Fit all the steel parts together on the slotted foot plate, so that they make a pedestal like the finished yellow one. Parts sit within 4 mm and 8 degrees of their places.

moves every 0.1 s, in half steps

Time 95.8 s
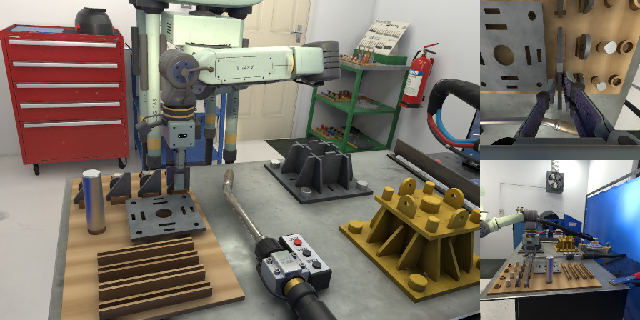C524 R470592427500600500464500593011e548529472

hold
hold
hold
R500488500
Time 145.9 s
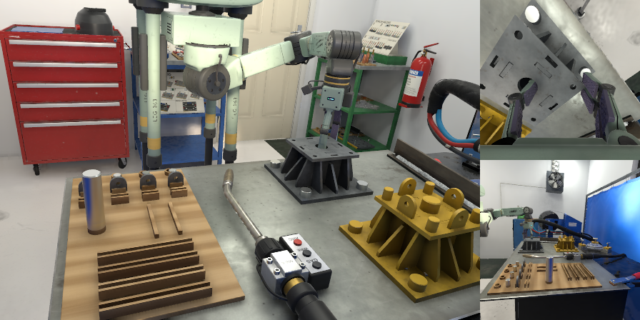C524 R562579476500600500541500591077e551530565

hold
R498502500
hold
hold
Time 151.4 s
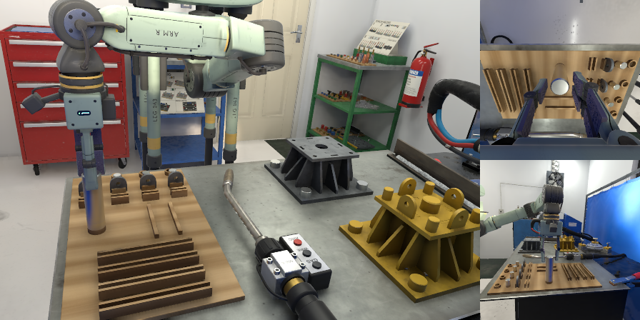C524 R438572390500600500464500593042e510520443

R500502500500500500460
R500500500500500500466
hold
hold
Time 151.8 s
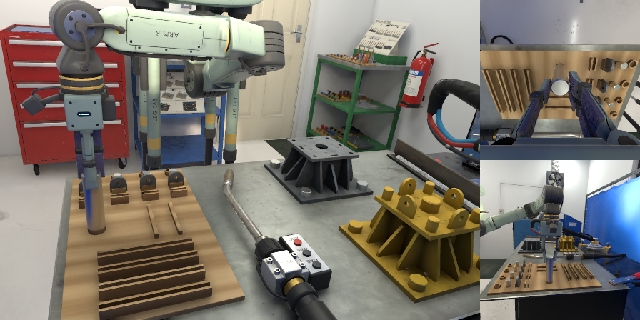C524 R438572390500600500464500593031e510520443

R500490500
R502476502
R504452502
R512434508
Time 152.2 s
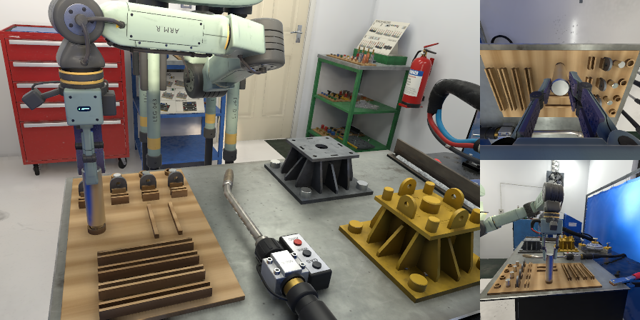C524 R438569390500600500464500593031e510518444

R536428524
R565438541e558494533
R587454553e581508541
R593468557
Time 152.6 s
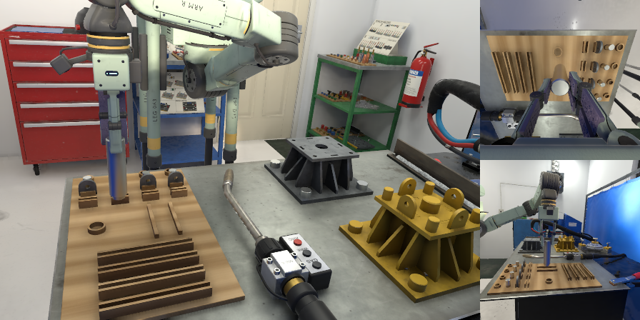C524 R450557397500600499464501593031e520516451

R595476559
R597478561
R595482559
R597482561
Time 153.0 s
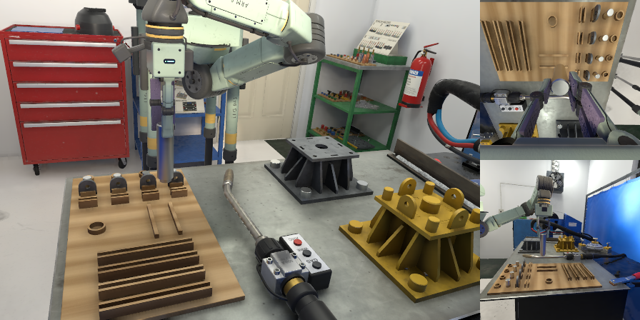C524 R469553410500600499464500593031e537516465

R595482561e565500585
R595482559e559498589
R595482559e555506589
R595482559
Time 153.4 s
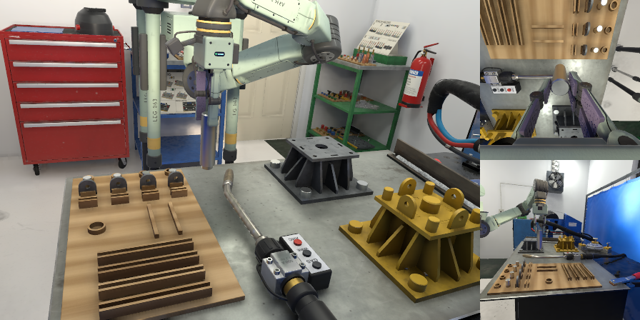C524 R489550422500600500464500593031e550517483

R595482559
R597482561e537512594
R597480561e527492610
R595480559e515482612
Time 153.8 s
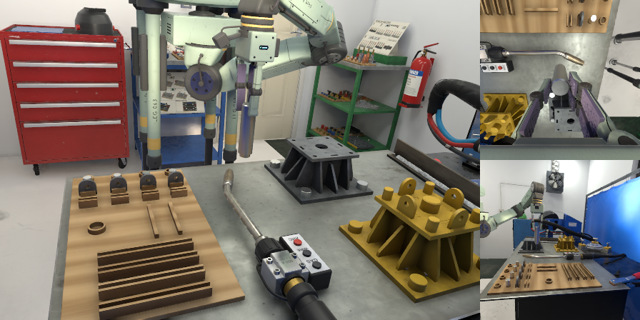C524 R508547434500600500464500593031e558519503

R595480557e511494602
R595482559e503494602
R595482559e499494598
R593482559e489486596
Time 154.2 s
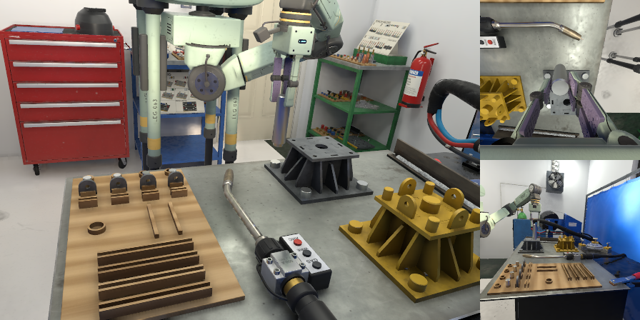C524 R528544446499600500464500593031e559518524

R595484559e489496586
R595488559e485496580
R587494555e483496570
R575502547e485500558
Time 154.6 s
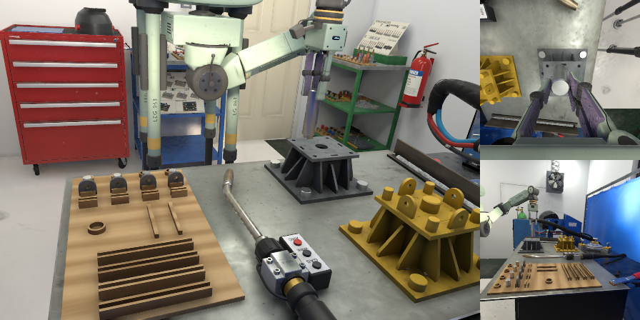C524 R547542459499600500464500593031e556517541

R556514535e487500544
R542524525e484494538
R522524514e490496524
R506516504e498502510
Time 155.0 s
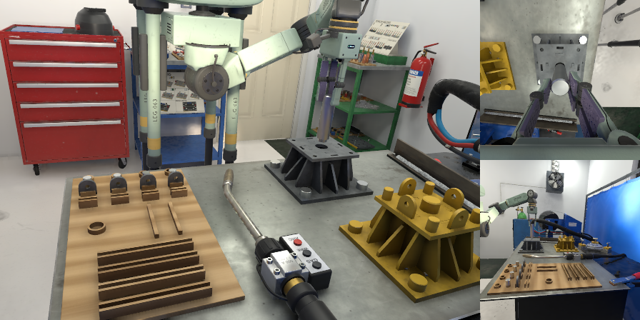C524 R556547464500600500464500593031e553517549

R500508498e500502502
hold
hold
hold
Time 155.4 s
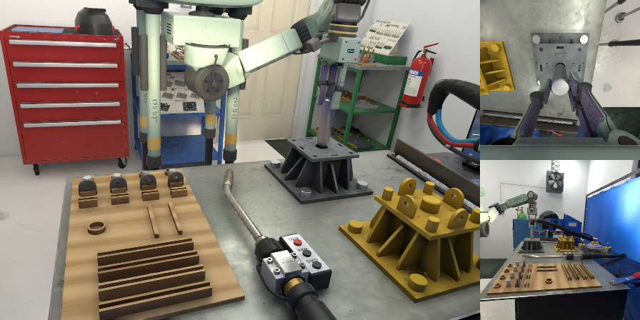C524 R556549464500600500464500593031e553518549

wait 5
R500498502
R500502502
R500506500
R500510500
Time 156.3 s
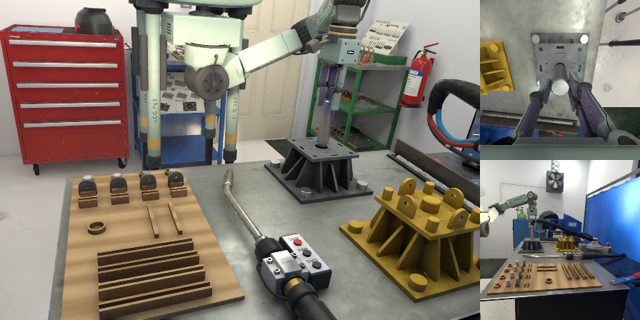C524 R556550464500600500464500593031e554518549

R500508500
R500506502
R498504502
R498504500
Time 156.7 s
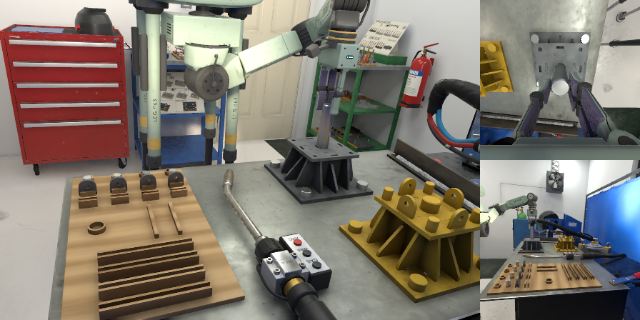C524 R556552464500600500464500593031e554520550

R500504500
R500504500
hold
hold
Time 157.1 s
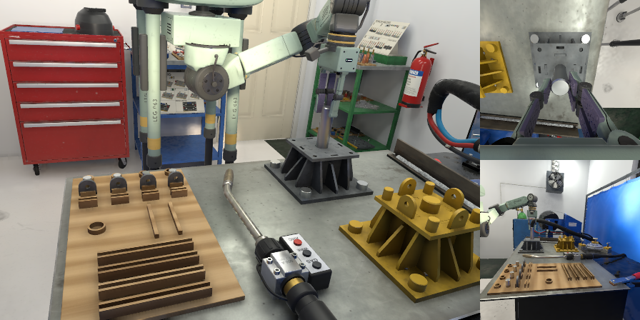C524 R556554464500600500464500593031e554520550

hold
R500504500
R500516500
R500530500
R500538500
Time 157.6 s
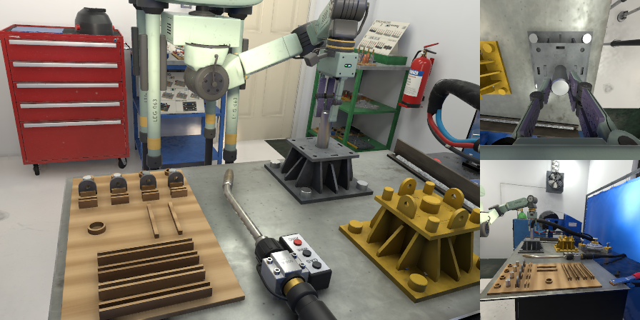C524 R556558464500600500464500593031e555522551

R500542500
R500544500
R498538500
R498532500
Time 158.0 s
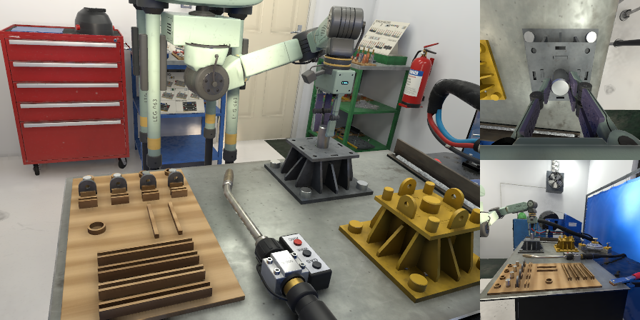C524 R556568464500600500464500593031e556527552

R500520502
R500512502
R500506500
R500504500
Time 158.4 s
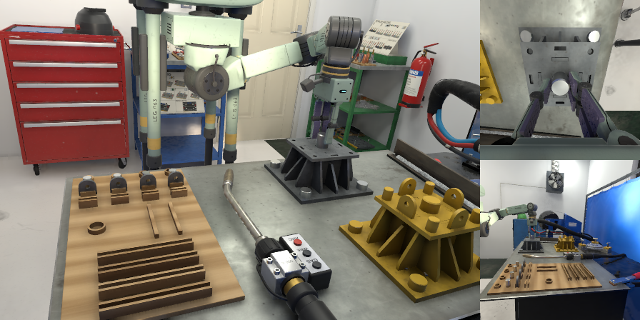C524 R556572464500600500464500593031e557529553

R500504500
R500504500
R498504500
R498504500
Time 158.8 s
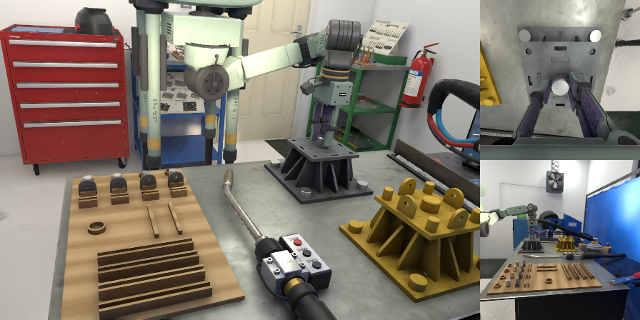C524 R556574464500600500464500593031e557530553

R500504500
R500502500
hold
hold
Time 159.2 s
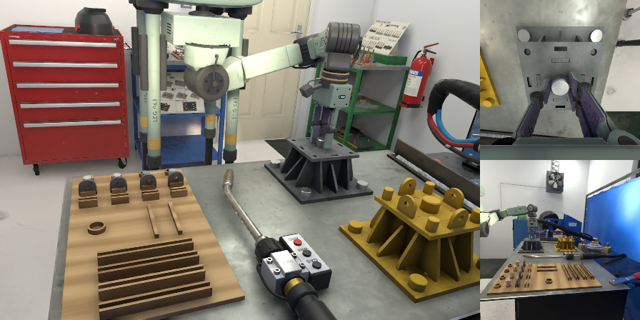C524 R556575464500600500464500593031e557531553

R500502500500500500512
hold
hold
hold
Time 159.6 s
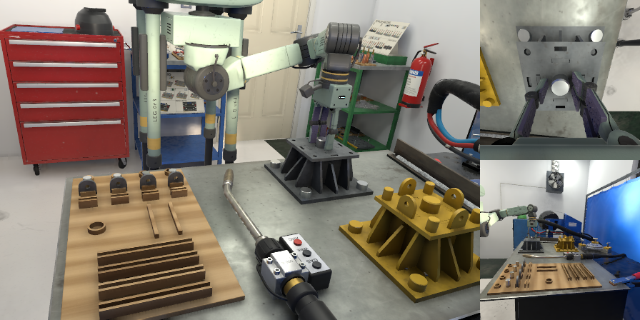C524 R556575464500600500464500593043e557531553

hold
hold
R500488502
R498474500
R496450500
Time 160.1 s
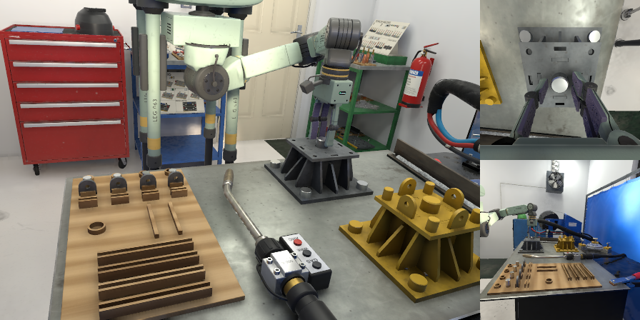C524 R556572464500600500464500593043e557530553

R488438496500500500477
R456446487
R420468473e496458470
R400492467
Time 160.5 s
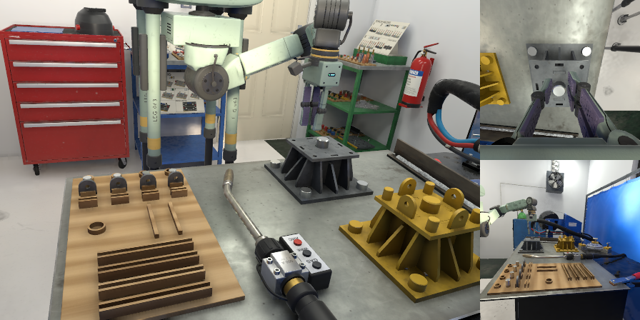C524 R548562461500600500464500593028e556522549

R394506465
R392514467
R394518467e511490436
R394520467e517502424
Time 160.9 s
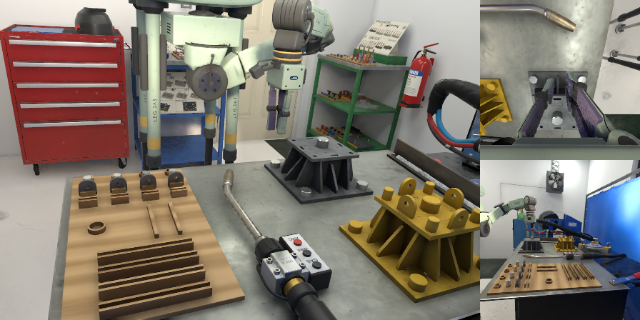C524 R523565454501600501464500593020e557517538

R392522465e513500414
R392520465e511506402
R390520465e507508392
R392520465e502516382
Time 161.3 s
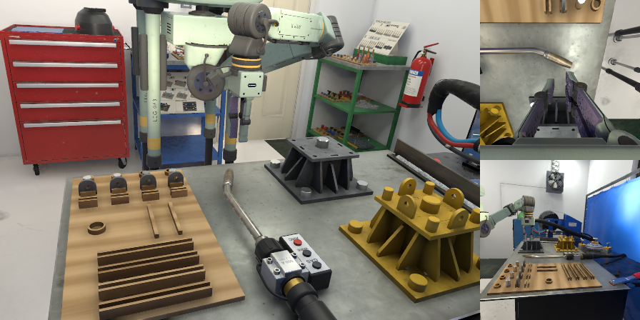C524 R500569446501600501464500593020e559517517

R396520465e490510382
R394522467e482520374
R394526467e470510380
R406530469e465510394
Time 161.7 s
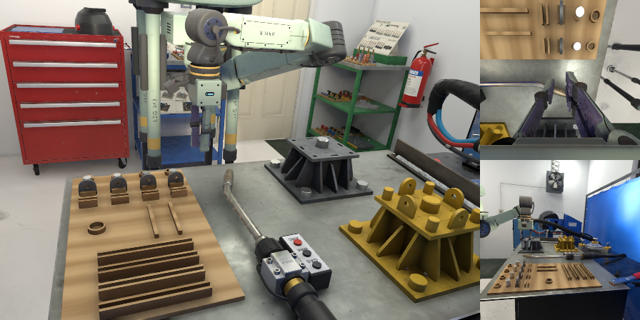C524 R479574440501600501464500593020e555520492

R418534473e467524402
R442538481e477532428
R460540487
R480534494
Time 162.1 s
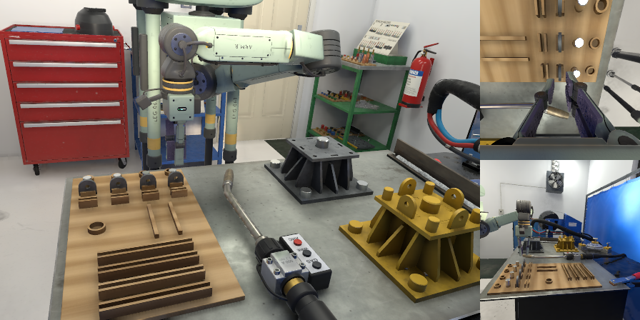C524 R467582436501600501464500593020e549524476

R492526498
R500514500
hold
hold
hold
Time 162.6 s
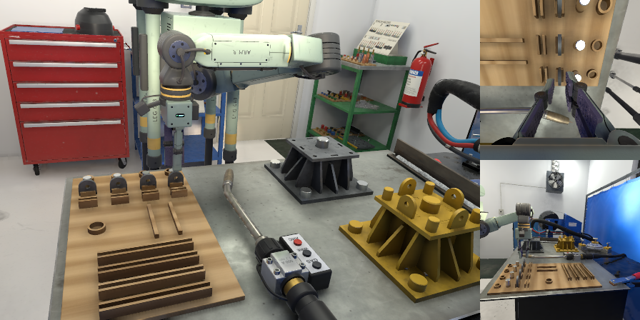C524 R467584436500600500464500593020e548525475

hold
R500506500
R500516500
R500526500
R500532500
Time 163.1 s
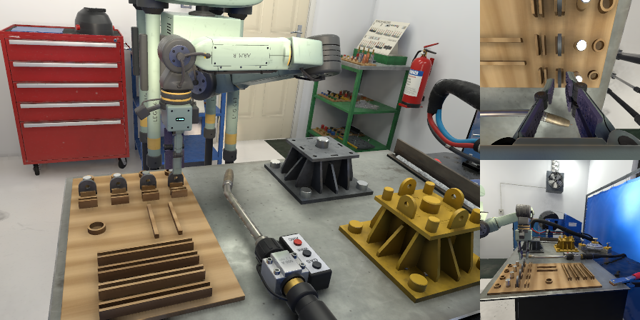C524 R467587436500600500464500593020e549526474

R500530500
R500522500500500500480
R500512498
R500506500
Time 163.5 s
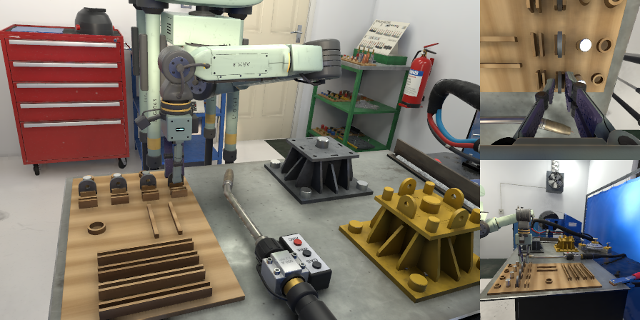C524 R467592436500600500464500593015e549528473

hold
hold
hold
R500490500
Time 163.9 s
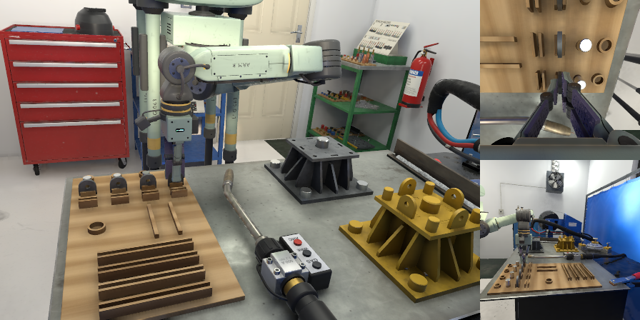C524 R467592436500600500464500593005e549528473

R500476500
R504454500
R512440504
R538436520
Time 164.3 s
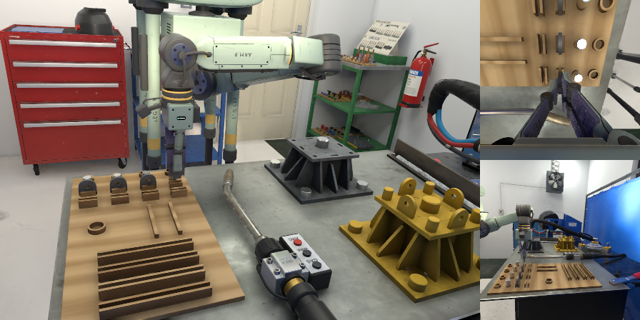C524 R468584436500600500464500593005e549525476

R566442535
R587454545
R599464549
R601474549
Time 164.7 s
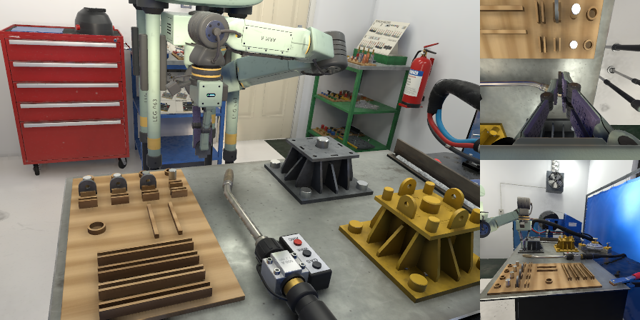C524 R484574444499600499464500593005e558526495

R601478549e532516620
R603480551e518498634
R601480553e502482640
R603478553e492490632
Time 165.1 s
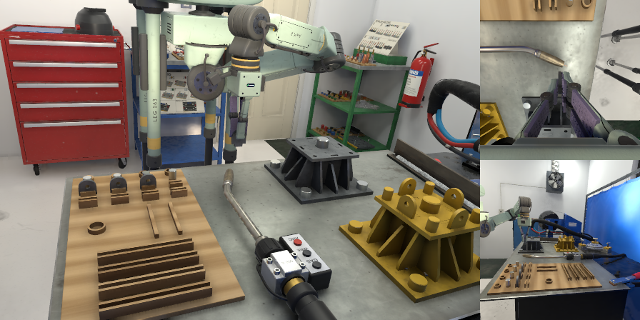C524 R505569455499600500464500593005e562528522

R601478551e482488626
R603480551e472484622
R601480551e465484608
R603480551e461486599
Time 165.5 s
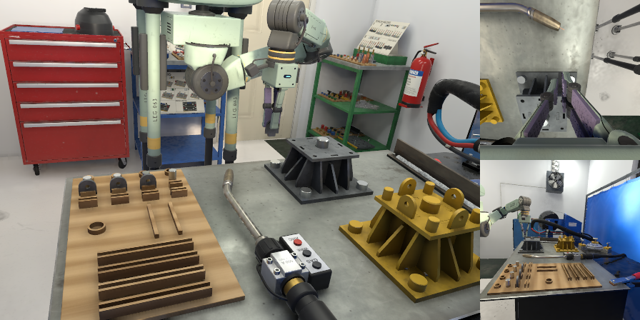C524 R526565465499600500464500593005e557526547

R601484549e463490582
R593490545e469498568
R585500541e467490556
R564514531e475496542
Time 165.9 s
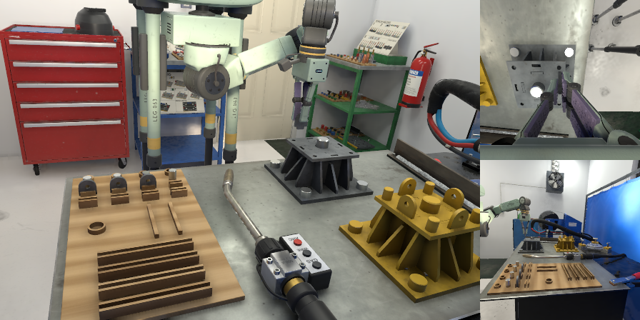C524 R543563474499600500464500593005e550525562

R546524523
R524528512
R510524504500500498500
hold
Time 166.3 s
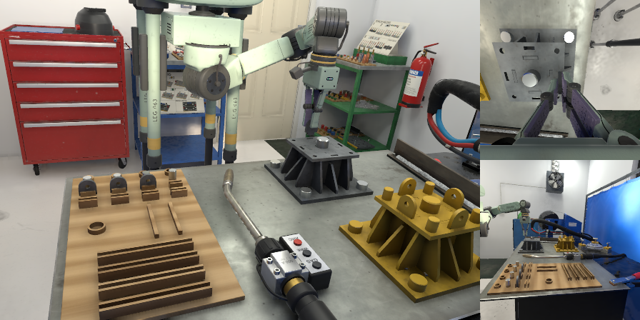C524 R551568478500600500464500593005e549527566

hold
R500500500
hold
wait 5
R500504498
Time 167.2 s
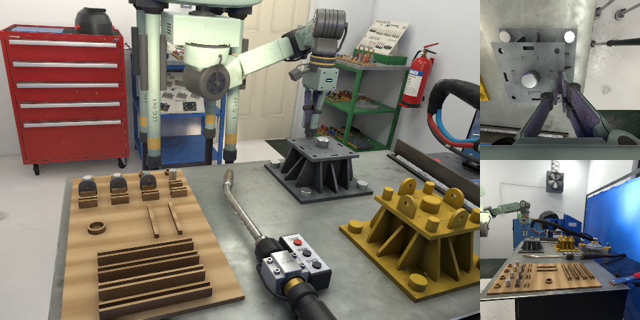C524 R551568478500600500464500593005e549527566

R500508498502502500500
R500510498
R500508500
R500508500
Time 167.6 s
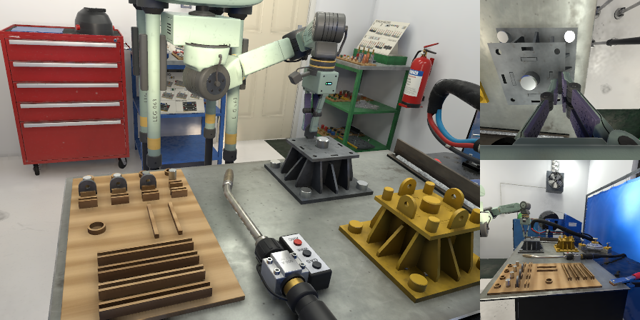C524 R551570478500600501465499594005e550528565

R500508500
R500508500
R500508500
R500506500
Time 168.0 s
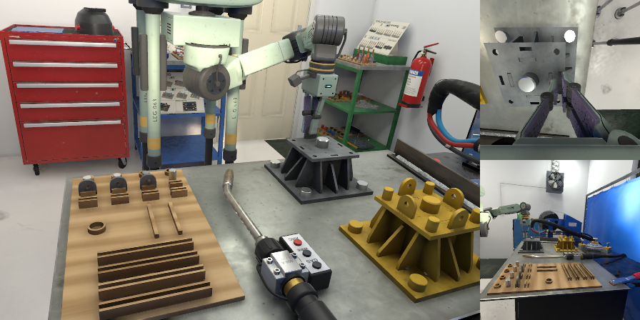C524 R551572478500600501465499594005e550528566

R500506500
hold
hold
R500504500500500500511
hold
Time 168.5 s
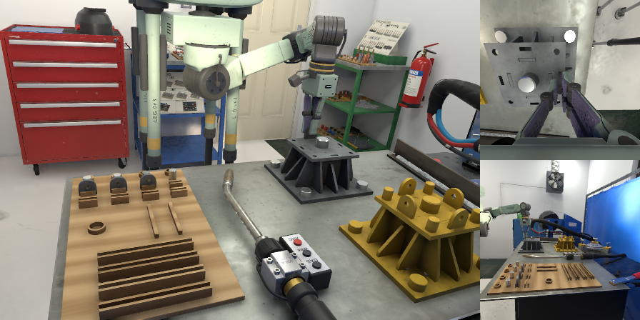C524 R551572478500600501465499594007e550529566

hold
hold
hold
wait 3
R500488500
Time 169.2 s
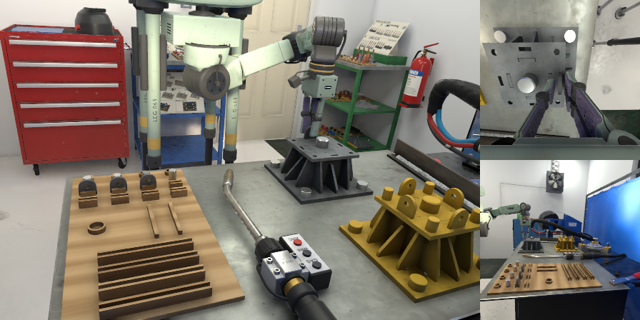C524 R551572478500600501465499594017e550529566

R500472500
R498448498
R490432494500500500503
R456442479
